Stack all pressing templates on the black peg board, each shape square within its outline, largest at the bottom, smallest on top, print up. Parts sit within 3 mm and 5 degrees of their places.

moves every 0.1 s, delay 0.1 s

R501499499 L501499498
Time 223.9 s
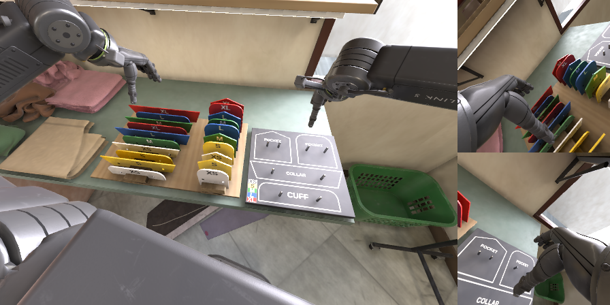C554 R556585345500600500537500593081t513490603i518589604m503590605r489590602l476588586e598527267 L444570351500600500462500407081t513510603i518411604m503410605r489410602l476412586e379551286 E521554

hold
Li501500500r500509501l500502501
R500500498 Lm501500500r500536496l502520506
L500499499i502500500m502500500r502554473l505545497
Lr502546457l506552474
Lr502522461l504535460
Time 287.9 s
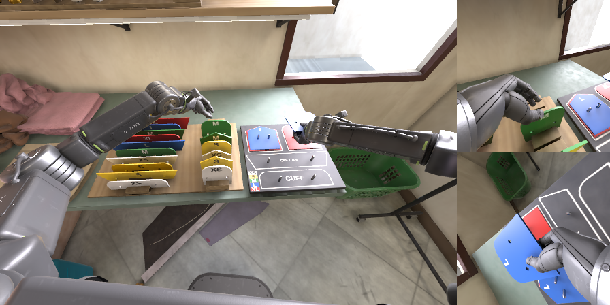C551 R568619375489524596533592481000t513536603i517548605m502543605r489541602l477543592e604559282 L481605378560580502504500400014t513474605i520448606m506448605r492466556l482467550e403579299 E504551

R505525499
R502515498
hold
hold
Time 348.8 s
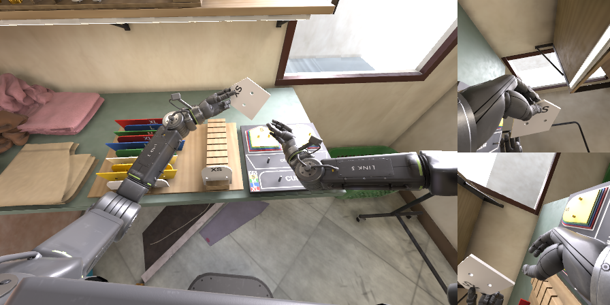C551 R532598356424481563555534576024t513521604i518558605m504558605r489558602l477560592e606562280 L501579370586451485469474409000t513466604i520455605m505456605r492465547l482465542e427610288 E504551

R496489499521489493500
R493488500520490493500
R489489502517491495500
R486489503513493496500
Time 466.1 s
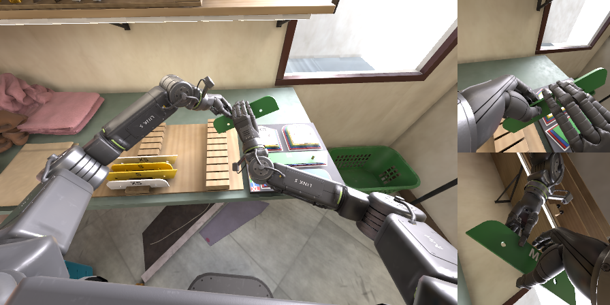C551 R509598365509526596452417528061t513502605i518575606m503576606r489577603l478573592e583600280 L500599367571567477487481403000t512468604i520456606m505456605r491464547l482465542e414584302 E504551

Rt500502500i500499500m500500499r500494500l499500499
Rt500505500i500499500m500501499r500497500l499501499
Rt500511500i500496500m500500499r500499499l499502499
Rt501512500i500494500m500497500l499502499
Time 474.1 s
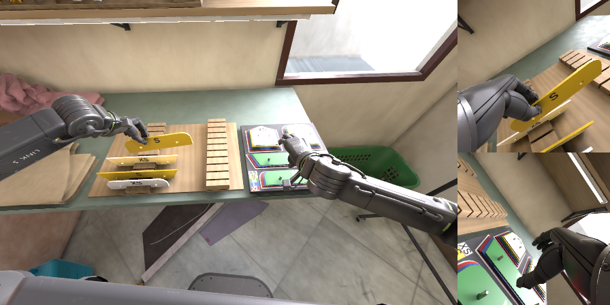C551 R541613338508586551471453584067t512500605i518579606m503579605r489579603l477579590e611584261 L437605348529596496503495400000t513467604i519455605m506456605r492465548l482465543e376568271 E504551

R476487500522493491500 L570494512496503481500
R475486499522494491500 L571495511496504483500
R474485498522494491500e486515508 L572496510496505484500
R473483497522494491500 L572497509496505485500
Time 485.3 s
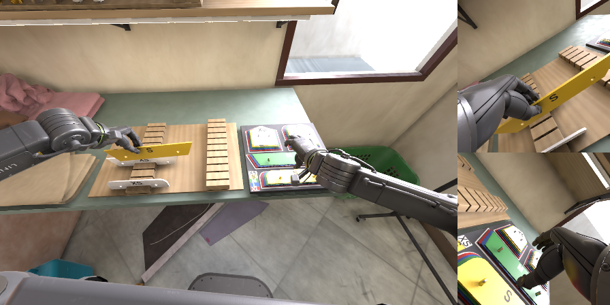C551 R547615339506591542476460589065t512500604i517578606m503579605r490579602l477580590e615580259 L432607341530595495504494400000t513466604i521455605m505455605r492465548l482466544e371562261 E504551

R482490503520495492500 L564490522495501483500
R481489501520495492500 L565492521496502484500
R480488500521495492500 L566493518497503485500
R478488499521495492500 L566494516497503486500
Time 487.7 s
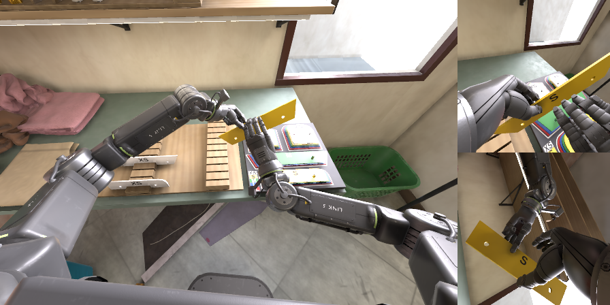C551 R517598346513525596444422528065t512500604i517578606m503579605r490579602l477580590e596598270 L510601356568568472480481404000t513467604i521455605m505455605r491464547l482465543e416586302 E504551

R502506522
R503505518
R503502512
hold
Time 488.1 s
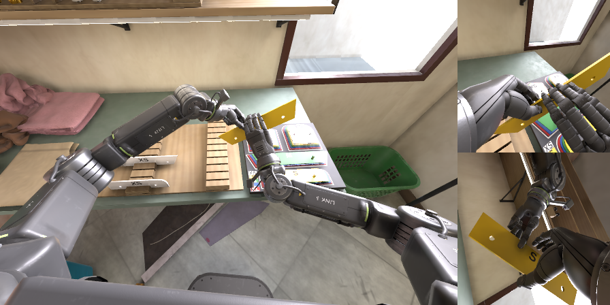C551 R518600352514526596445422529065t512500604i517578606m503579605r490579602l477580590e594599271 L510601356568568472480481404000t513467604i521455605m505455605r491464547l482465543e416586302 E504551

R502498501
R501498499
hold
hold
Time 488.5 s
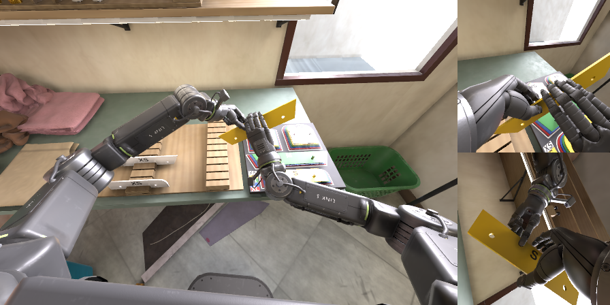C551 R519600353514526596445422529065t512500604i517578606m503579605r490579602l477580590e594598272 L510601356568568472480481404000t513467604i521455605m505455605r491464547l482465543e416586302 E504551

hold
Rt500506500i500495500m500494500r500494500l500495502
Rt500511500i500490500m500489500r500489500l500490502
Rt500503500i500499500m500499500r500495500l500495502
Rt501508500i500497500m500498500r500495500l500495500
Rt500499500i500497500m500496500r500497500l500498500
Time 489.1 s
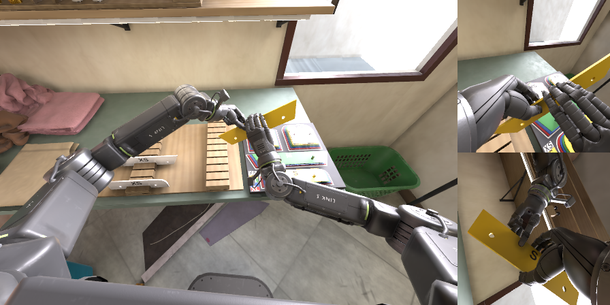C551 R519600353514526596445422529054t512507605i517573606m503573605r490571602l477573592e594598272 L510601356568568472480481404000t513467604i521455605m505455605r491464547l482465543e416586302 E504551

Rt500499500i500496500m500495500l500496500
Ri500496500m500495500r500501500
Rt500506500i500499500m500501500r500499500
Rt500513499i500498500m500501500r500499500l500499500
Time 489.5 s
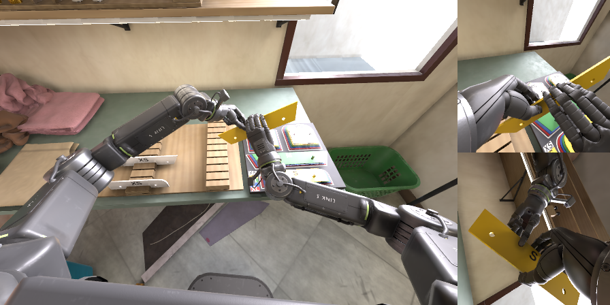C551 R519600353514526596445422529052t513506605i517570606m503570605r490569602l477569592e594598272 L510601356568568472480481404000t513467604i521455605m505455605r491464547l482465543e416586302 E504551

Rt501517499i500496500m500499500
Rt501514499i500495500
Rt501514498i500492499m500495499l500498500 Li497511495
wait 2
Ri500493500
Rt501514499
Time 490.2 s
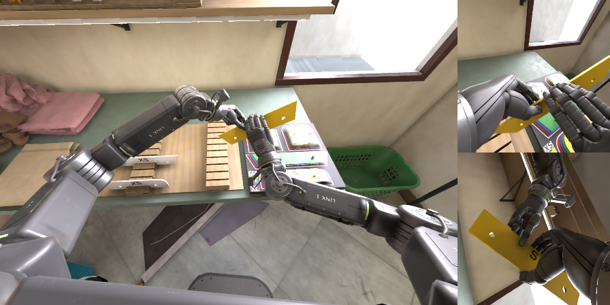C551 R519600353514526596445422529049t512509604i518570606m503570605r489570602l477567592e594598272 L510601356568568472480481404000t513467604i521455605m505455605r491464547l482465543e416586302 E504551

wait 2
R501500499 L501500499t502491497i498505498m500503499
R502501499 L502501499t501500500i500501500m500501500
Lt500501500i500499500m500499500
Lt500502500i500498500m500498500
Li500498500m500497500
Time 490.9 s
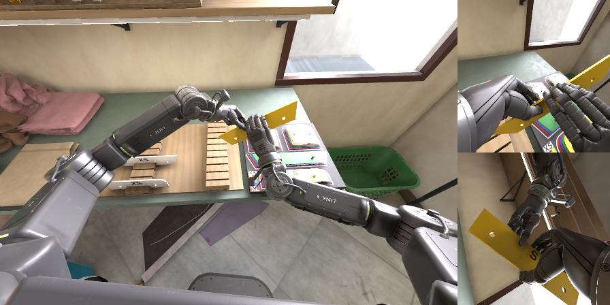C551 R519600353514526596445422529049t513509605i518570606m503570605r489570602l477567592e594598271 L510602356568568472480481404002t513469605i521454606m505454605r491464547l482465543e416586302 E504551

L499498499t500502500i500497500m500497500
L492491502t500505500i500494500m500495500r500502502l500500502
L483483506r500501503l500501502
L468478509501499502500i499496500r500502506l501502505
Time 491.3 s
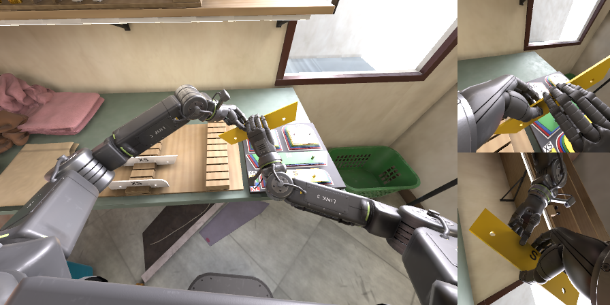C551 R519600353514526596445422529049t513509605i518570606m503570605r489570602l477567592e594598271 L510601357568567472480481404007t513471605i521451606m505451605r491464548l482465543e416586302 E504551

R500499499 L455478510503499503500m500498500l500501503
R502501499498500501500 L442486507505498506500r500500503l500500502
R505502500496501502500 L434497503507496508500t499500500r500500502l500500501
R509505500491502503500 L430507499508495511500l501500501
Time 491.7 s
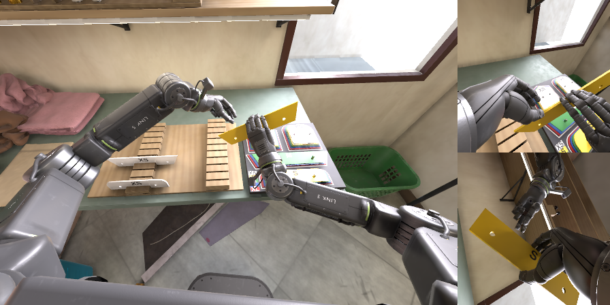C551 R520600353514527595445422530049t513509605i518570606m503570605r489570602l477567592e595598271 L495595360566571476482484403014t513474605i520447606m505447605r491466553l481467547e404581299 E504551

R513507500488503505500e508493500 L430513497508495512500r500500502
R517508501484503506500 L430514495508495513500l500500501
R519509501482504507500 L430515494507495513500l500500501
R521509502481504508500 L430514492507496514500l500500501
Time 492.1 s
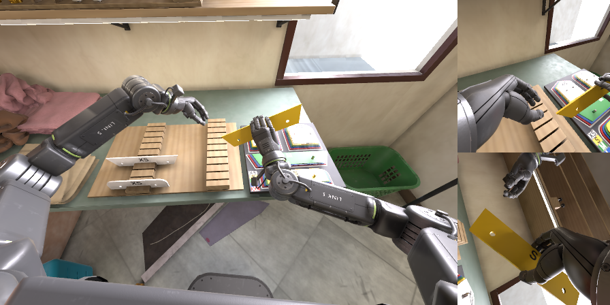C551 R523603354515538591450423540049t513509605i518570606m503570605r489570602l477567592e597596271 L474598361559580486489491401014t512474605i520447606m505447605r491466555l482467548e394578291 E504551

R521510501480504508500 L430514490505496515500
R522509501480504508500 L430512487504496516500l501500501
R521509501479504508500 L430511486503496517500
R522508501479505509500 L431510484502496517500
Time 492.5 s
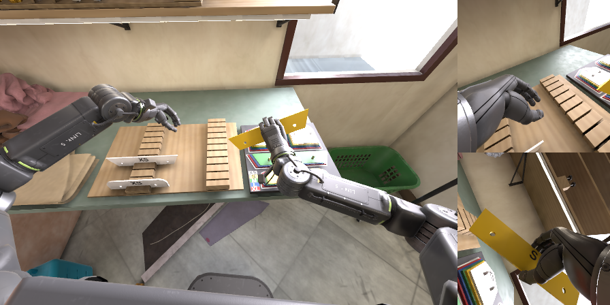C551 R530607354514559580459430559049t513509605i518570606m503570605r489570602l477567592e601593269 L451603359546589495495497400014t512474605i520447606m505447605r491466555l482467549e382573279 E504551

R522508501478505509500 L431510484502496518500
R522507501478505509500t499514498r500497500e512480501 L433513483501496518500
R522507500478505509500e511479502 L436518483501496517500
R522506500478505508500 L444526485500497515500
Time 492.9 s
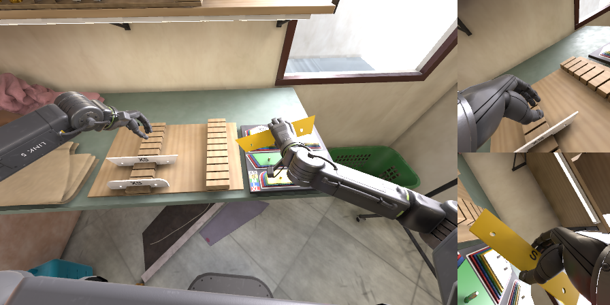C551 R538611354510579560470445578049t513509605i518570606m503570605r489570602l477567592e606586269 L424608354525597500501499400014t512474605i520447606m505447605r491466555l482467550e372564265 E504551

R522506500478505508500 L454532487500497513500
R522504500478505508500 L469533491500498509500
R522504500478505509500 L483529494
R522505500479506509500 L493518497
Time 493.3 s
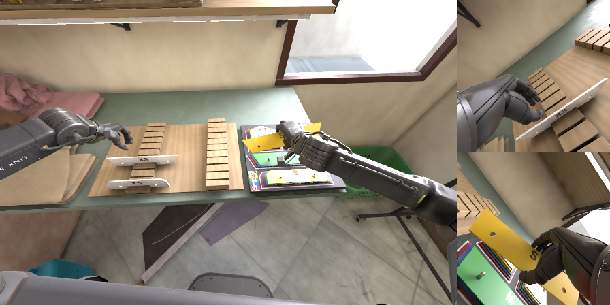C551 R545614354505592538480464591049t513509604i518570606m503570605r489570602l477567592e609580270 L409618350512599500504500400014t512474605i520447606m505447605r491466555l482467550e371562260 E504551

R521507499479506509500
R520512499480505508500
R520518499480505508500 L501500499
R517525500483504507500
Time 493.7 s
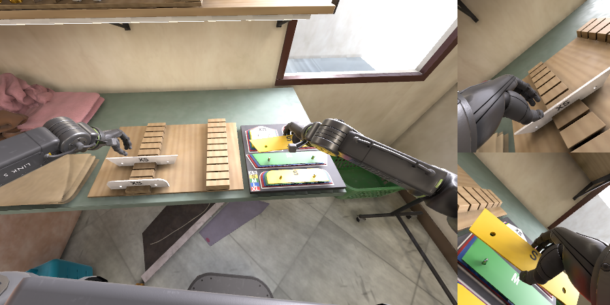C551 R552617353496599515488485598049t513509604i518570606m503570605r489570602l477567592e610577270 L408622350512599501504500400014t512474605i520447606m505447605r491466555l482467550e371563260 E504551

R514531500486503505500
R509530499491502503500
R505525499e497505501
R502515499
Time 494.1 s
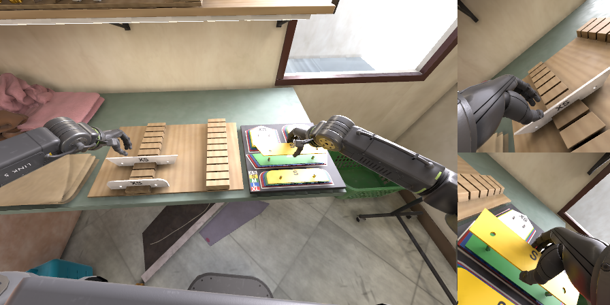C551 R556627353491600500492499600049t513509604i518570606m503570605r489570602l477567592e609578270 L408622350511599501504500400014t512474605i520447606m505447605r491466555l482467550e371563260 E504551

hold
hold
hold
hold
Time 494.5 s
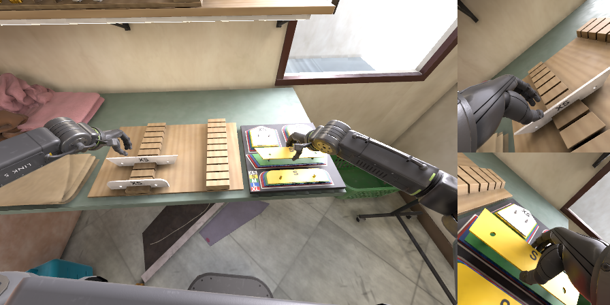C551 R556630353491600500492500600049t513509604i518570606m503570605r489570602l477567592e609579270 L408622350511599501504500400014t512474605i520447606m505447605r491466555l482467550e371563260 E504551

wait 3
R501505498 L501507499
R501510498500499500500 L501515499
R501516498 L501522498
R501517498t500511499i500495500m500497500r500498500 L502525499t500496500i500504500m500503500
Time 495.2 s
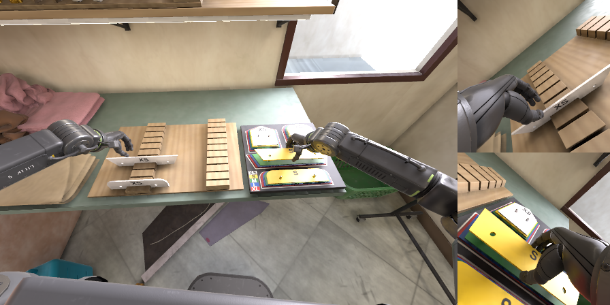C551 R556632353491600499492500600049t513509604i518570606m503570605r489570602l477567592e609579270 L408625350511599500504500400014t512474605i520447606m505447605r491466555l482467550e371564261 E504551

R501513498t500504500i500498500m500499500r500499500 L502523499t500494500i500506500m500505500
R501508499t500499500i500501500m500501500r500501500l500501500 L502520499t500494500i500506500
R501504499t500499500i500501500m500501500r500501500l500502500 L502513499t500494500i500506500m500505500
Rt500498500i500502500m500502500r500502500l500503500 Lt500494500i500506500m500505500
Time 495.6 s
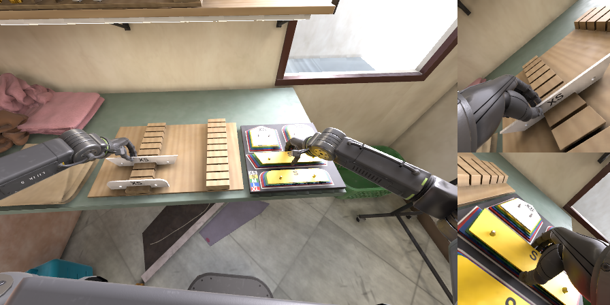C551 R556636352491600499491500600051t513508604i518571606m503571605r489570602l477567592e608581270 L409632350512599501504500400004t512469605i520453606m505452605r491466555l482467550e372567262 E504551

Rt500498500i500503500m500503500r500503500l500503500 Lt500496500m500505500
Rt500494500i500506500m500505500r500506500l500507499 Lt501496499m500501500
Ri500504500l500508499 Lt501490496i498505497m499502498r500500499
R500498499 Lt502484494i498507497m499504497r500500497l500500498
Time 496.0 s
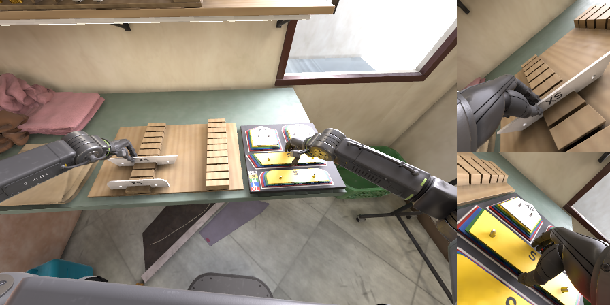C551 R556637352491600499492500600059t513504604i518576606m503575605r489575603l477573592e608581270 L409633350511599501504500400001t512468606i521455606m506454606r491466555l482467550e372568262 E504551

R500492499t500499500 Lt502482492i498509496m499506496
R500483499 L500498499t502483493
R500470499l499501500 L500492498i497510496r500500498l501500498
R499461499502500499500 L500483499t502484494r500500498
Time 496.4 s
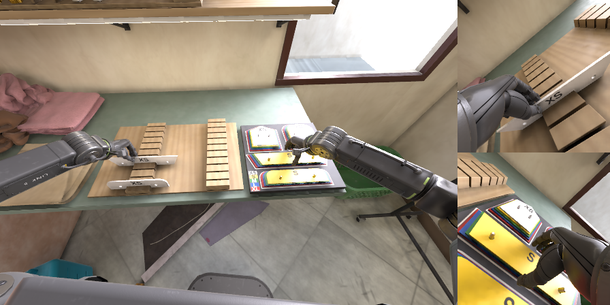C551 R556634352491600499492500600062t513502604i518577606m503577605r489577602l477578591e608580270 L409633350511599500504500400000t512466605i521455606m505454605r491466553l482467548e372568262 E504551

R495459497507498497500 L500471499
R490465496512497494500r500501500 L502463499r500500498l500500498
R487473495517496493500 L513459502499501498500
R485481494519495492500e502500497 L525460506498501496500
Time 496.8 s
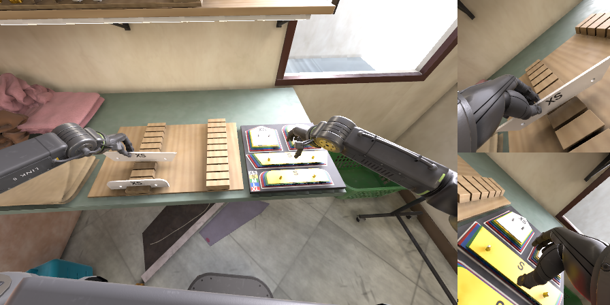C551 R554621352495600508489492599062t513502604i518577606m503577605r489577602l476579590e610577269 L409625350511599501504500400000t512466605i520455606m505454605r491466551l482467546e371565261 E504551

R485486494520495492500 L541466512497502492500r500499498l500499498
R485489494520495491500 L551473516497503490500
R484490494520495491500 L558478519496504487500
R484491494519495491500 L561481520496504486500
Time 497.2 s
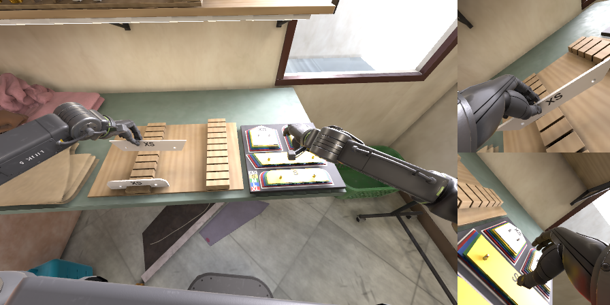C551 R550616351504595530482472594062t513502604i518577606m503577605r489578602l476579590e611577268 L422614354520598497502496400000t512466605i520455606m505454605r492465548l482466544e373566266 E504551

R483491494520495492500 L563482520495504485500r500499499l500499499
R483491494520495492500 L564484519495504486500
R483490493520495492500 L565485517496504486500
R483489493520495491500 L565487514496504486500
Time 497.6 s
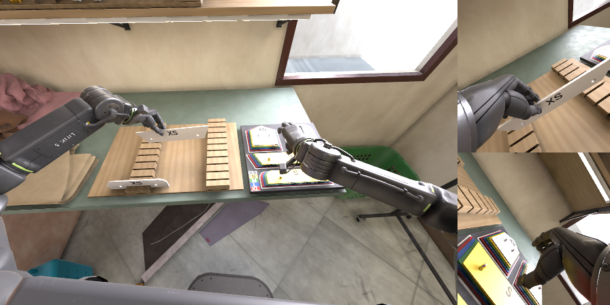C551 R544613351511586550473454585062t513502604i518577606m503577605r489578602l476579590e609582267 L443608360535593490496491401000t512466605i520455606m505454605r492464548l482465543e381573279 E504551

R481488493520495491500 L566488511497504486500
R480487493520495491500 L566490509496504487500
R480486493520495492500 L567491508497504488500
R479485492520495492500e491512502 L568493506497504488500
